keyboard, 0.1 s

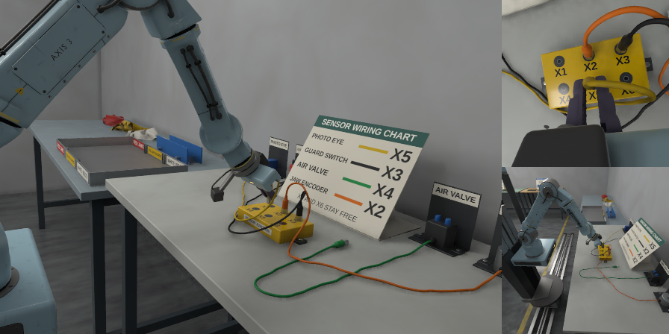R 56 262 860, 56 74 37, 57 -1 -82, 12. Base. Camera 351, 2 23 97, 100 -7 0

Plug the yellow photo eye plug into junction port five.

> f1 x12
